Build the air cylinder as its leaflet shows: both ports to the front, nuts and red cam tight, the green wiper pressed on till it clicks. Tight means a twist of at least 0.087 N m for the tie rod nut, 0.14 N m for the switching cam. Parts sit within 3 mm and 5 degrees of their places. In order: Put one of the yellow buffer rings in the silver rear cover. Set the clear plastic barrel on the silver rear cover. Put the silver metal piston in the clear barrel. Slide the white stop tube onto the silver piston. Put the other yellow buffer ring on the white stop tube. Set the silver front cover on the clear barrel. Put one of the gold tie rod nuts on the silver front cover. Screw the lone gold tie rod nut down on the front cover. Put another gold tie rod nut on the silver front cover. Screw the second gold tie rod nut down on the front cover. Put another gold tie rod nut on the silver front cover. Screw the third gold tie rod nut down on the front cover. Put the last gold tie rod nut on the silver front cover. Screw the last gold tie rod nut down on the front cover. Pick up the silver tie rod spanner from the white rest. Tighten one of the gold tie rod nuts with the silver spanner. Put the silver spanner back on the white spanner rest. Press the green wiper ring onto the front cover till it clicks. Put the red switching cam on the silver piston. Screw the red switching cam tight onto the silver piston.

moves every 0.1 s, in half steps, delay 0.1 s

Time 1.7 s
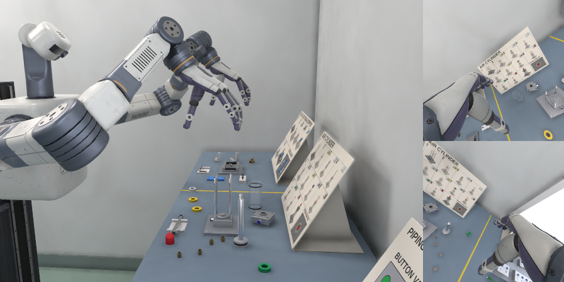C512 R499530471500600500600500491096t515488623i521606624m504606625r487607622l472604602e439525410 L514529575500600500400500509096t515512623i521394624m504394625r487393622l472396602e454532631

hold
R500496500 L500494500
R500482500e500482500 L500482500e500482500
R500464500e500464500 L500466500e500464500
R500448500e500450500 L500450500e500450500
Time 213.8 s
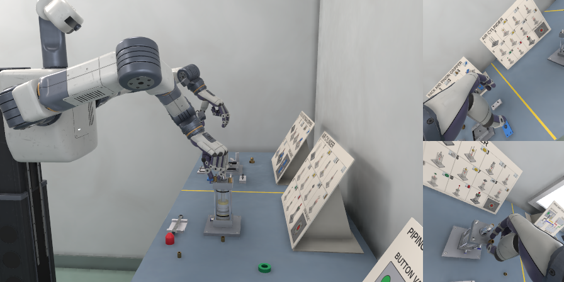C512 R501580531500600500597500476005t516533623i516562625m506543567r491540560l478541554e457495465 L500556630500600500404500526072t515496624i523410626m506410625r490460566l479461559e410516686

R500502500500428500500t499498501m500499504r500499503l500500502e477500443
R500500500500458500500t500503501i500497501m500501506r499500505l501498505
R503500501502480499500t500504500i500495500
Rt500505500i501494500
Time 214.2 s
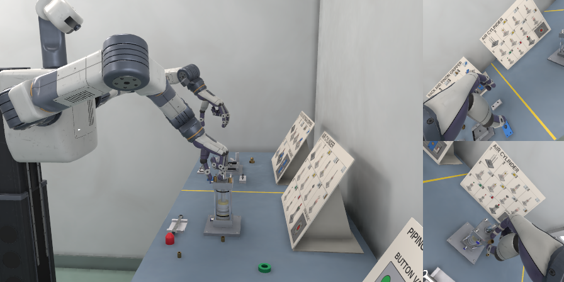C512 R501580531500600500599500510004t515533624i516561626m507543573r490539565l479539558e454495457 L500556630500600500403500526072t515496624i523410626m506410625r490460566l479461559e410516686

R500500500500500500500t500503499i501495499r500501500l500500501
R500500500500512500500t500507498i501493497m500500498r500501498l500501499
R501500502500524500500t500507498i501493497m500500497r500500497l501500497
R501502502500548500500t500503499i500496499m500500497r500500497l501500497e517498539
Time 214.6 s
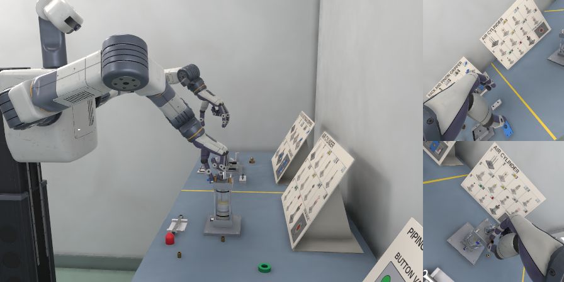C512 R501580531500600500600500507000t515536624i516557625m507544573r490540565l479539559e453495457 L500556630500600500403500526072t515496624i523410626m506410625r490460566l479461559e411516686

R501500502500578500500m500500497r500500497
R500500500500602500500t501504499m500500497r500500497l500501498e531504587
R500500500498612501500m500500497r500501498
R500500500498614501500t501505499i501495498m500500497r500501498l500501498e527518592
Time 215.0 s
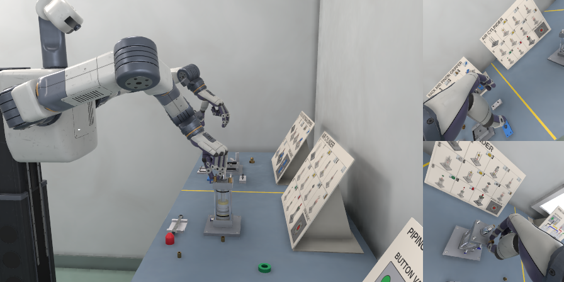C512 R501580531500600501586500449000t515536624i516557625m507544569r490540561l479540555e459496471 L500556630500600500403500526072t515496624i523410626m506410625r490460566l479461559e411516686

R500500500498614501500t501507498i501494497m500500497r500501498l500501498
R499500498498614501500t502508498i501493497m500500497r500501497l500501498
R499500498499612503500t502508497i501492497m500500497l500501498e515536562
R499500498501612502500t502509497i501491497r500501498l500501498
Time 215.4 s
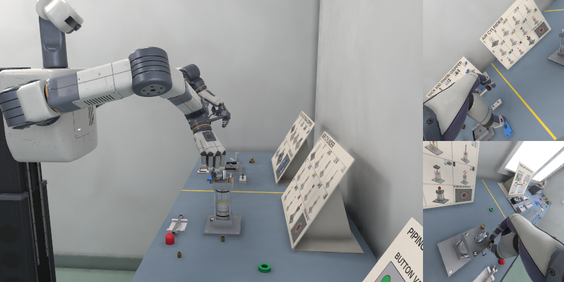C512 R501580531500600500528500404000t515536624i516557625m507544565r490541558l478541552e463503485 L500556630500600500403500526072t515496624i523410626m506410625r490460566l479461559e411516686

R498500501500612500500t502509497m500501498
R496500501498598501500r500501499
R495500503498570501500i502490497r500501499e502512532
R497500502500540500500e495476529
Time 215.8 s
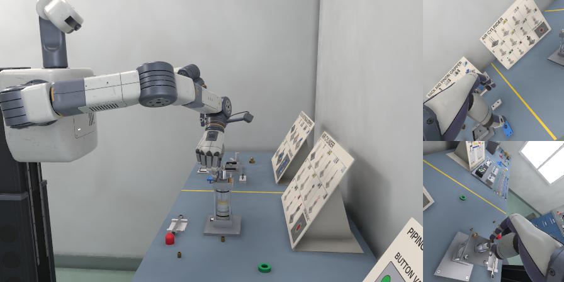C512 R501580531500600500469500405000t516537624i516557625m507545563r490542557l478542551e464509491 L500556630500600500403500526072t515496624i523410626m506410625r490460566l479461559e411516686

R498498501500518500500
hold
R498500501
hold
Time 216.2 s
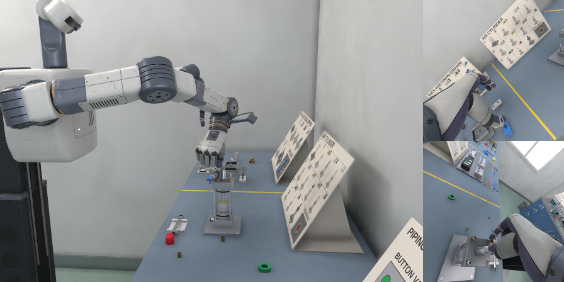C512 R501580531500600500457500410000t516537624i517557625m507545563r490543556l478542551e464506495 L500556630500600500403500526072t515496624i523410626m506410625r490460566l479461559e411516686

R498500501502496499500t500506498i500493497
R498500501502494499500t500502499i500498499
R497500502502490499500t500499500i500501500
R497500502502478499500t500497500i500503500e501502487
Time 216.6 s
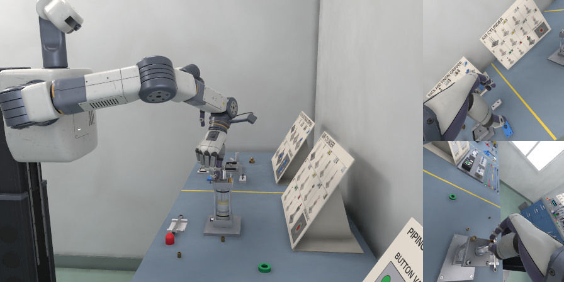C512 R501580531500600500459500409001t516536624i516558625m507545563r490543556l478542551e464506494 L500556630500600500403500526072t515496624i523410626m506410625r490460566l479461559e411516686

R498500501500464500500t500496500i500504500e502512477
R500502500500436500500t500497500
R502502499500410500500i500502500m500500502r500499501l500499501e495472470
R502500499501392497500t499498500i499502500m500501504r500498504l500500503e492464455
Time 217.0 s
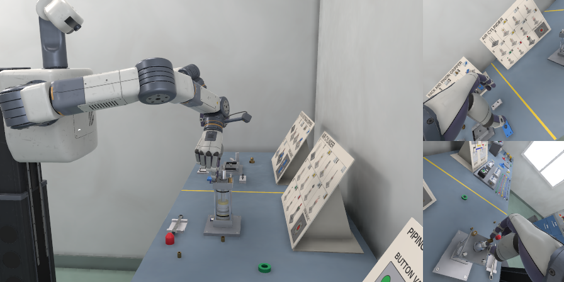C512 R501580531500600501496501400006t516532624i516562625m507545564r490542556l478542551e463505490 L500556630500600500403500526072t515496624i523410626m506410625r490460566l479461559e410516686

R499498498501390497500m500499506l500499504
R500498500499388498500m499500504r500499507l501497504
R500500500500388500500t500499501m500498505l501498504
R502500499500390500500r500500504l501499504e478472423
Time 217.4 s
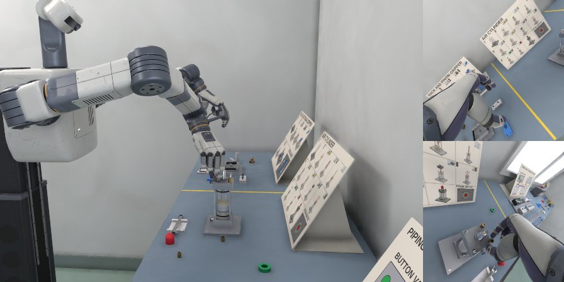C512 R501580531500600500557500418008t515531624i516564625m506544569r490540563l478539556e462500481 L500556630500600500403500526072t515496624i523410626m506410625r490460566l479461559e410516686

R499500498500390500500m500499504r500500502l500500502
R500498500501388497500l500500502e469482413
R500500500502394499500
R500500500502418499500
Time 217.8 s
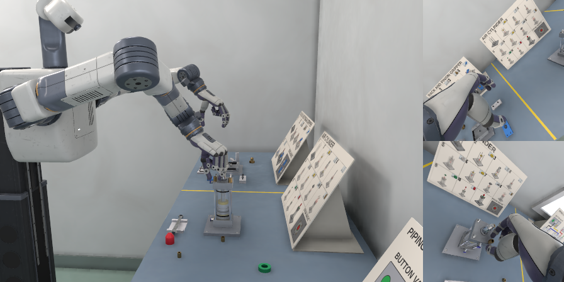C512 R501580531500600500597500477008t515530625i516564625m506543574r490540566l479539559e457496466 L500556630500600500403500526072t515496624i523410626m506410625r490460566l479461559e410516686

R500500500500444500500t500506500i500496500
R501500502500470500500
R501500502500484500500t500506500i500496500
R501502502503496501500i501496500e498496501
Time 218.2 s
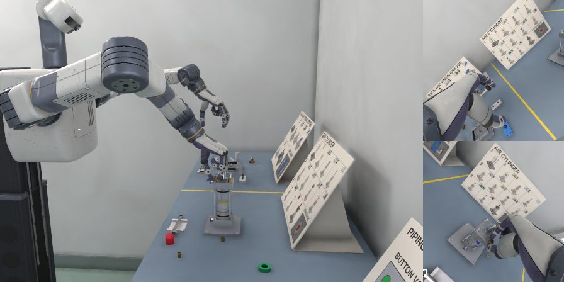C512 R501580531500600500599500513001t515535625i516560625m506543574r490540566l479539560e453496456 L500556630500600500403500526072t515496624i523410626m506410625r490460566l479461559e411516686

R500502500503506501500t500504498i501497499l500500499e501496504
R501500502500518500500t500508497i501494498m500500498r500500498l500500498
R501500502500534500500t501511496i501491497m500500497r500500497l501500497
R501500502500564500500t501507498i501495498m500500497
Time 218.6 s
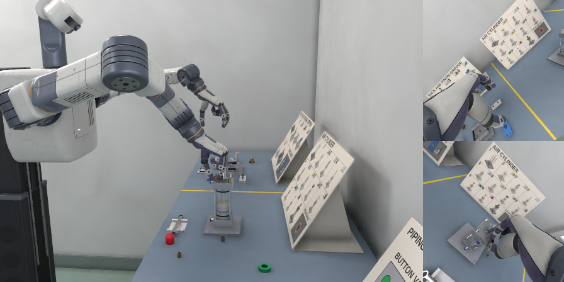C512 R501580531500600501600500502000t515537624i516558625m506543572r490540564l479539558e454496458 L500556630500600500403500526072t515496624i523410626m506410625r490460566l479461559e411516686

R503500501500592500500t501505499i500497499m500500497r500500497l501501497e529502577
R503500501498610501500t502507498i501496498m500500497r500500497
R503498501498614501500t502508497i501494498m500500497r500500497l500500498e530512595
R500500500498616501500t502509497i501493498m500500497r500500497l500500498
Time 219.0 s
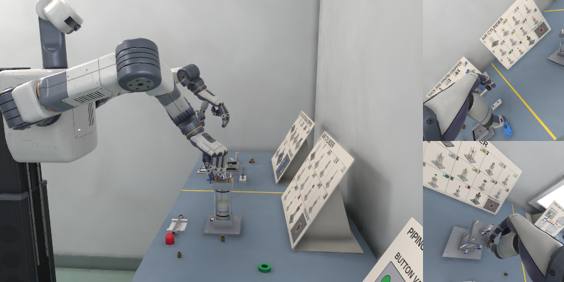C512 R501580531500600501581500442000t515537624i516558624m507543568r490540560l479540555e459498472 L500556630500600500403500526072t515496624i523410626m506410625r490460566l479461559e411516686

R502500499498614501500t502510497i501492498m500500497l500500498e521528579
R501500497499614503500i501492497m500500497r500501498l500501498
R499500498501612502500t502510497i501491497m500500497r499501498
R497500499500614500500m500501498l500501499e511538553
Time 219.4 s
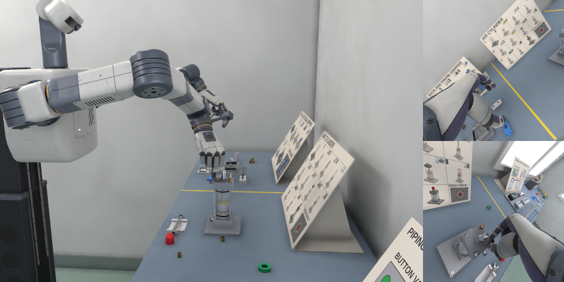C512 R501580531500600501520501402000t515537624i516557625m507544565r490541558l479541552e463504485 L500556630500600500403500526072t515496624i523410626m506410625r490460566l479461559e411516686

R497500499498608501500e509542542
R496500501499584503500m500501499r500501499l500501499
R496500501499556503500t501508498i501493498e498488533
R496498501500526500500t500502499i500498499e494464528
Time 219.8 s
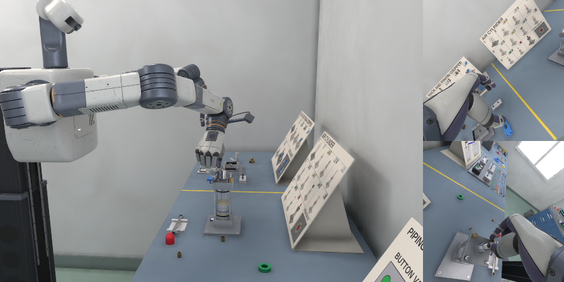C512 R501580531500600501466501406000t516537624i516558625m507545563r490542557l478542551e464510491 L501556630500600500403500526072t515496624i523410626m506410625r490460566l479461559e411516686

R498498501499504498500t499499500i500501500m500499501r500499501l500499501
R497500502500484500500t499497500i500503500e500500493
R500500500500466500500t499496500i500504500e501508480
R502500499502436499500
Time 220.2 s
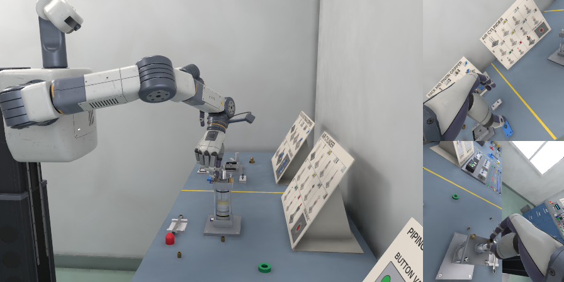C512 R500580531500600500465500406002t516535624i516560625m507544564r490541557l478541552e464506494 L500556630500600500403500526072t515496624i523410626m506410625r490460566l479461559e411516686

R502500499502408499500t500497500i500501500m500500502r500500502l501500501
R500498500499392498500i499501500l501498503
R497498499499390498500t499498500m500500507r500501504
R500500500499388498500m500500505r500500504l500499504
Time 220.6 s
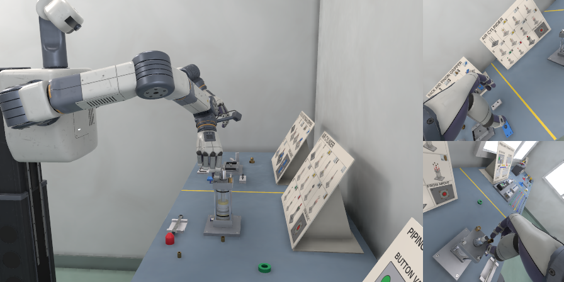C512 R500580531500600501532500405007t515531624i515563625m507543567r490541560l479539555e462501485 L500556630500600500403500526072t515496624i523410626m506410625r490460566l479461559e410516686

R501500497500390500500l500500504
R502500499500388500500t500499500m499500502r500500502e479474421
R502500499500388500500r500500502
R500500500502390499500m500500502r500500502l501500501e470484414
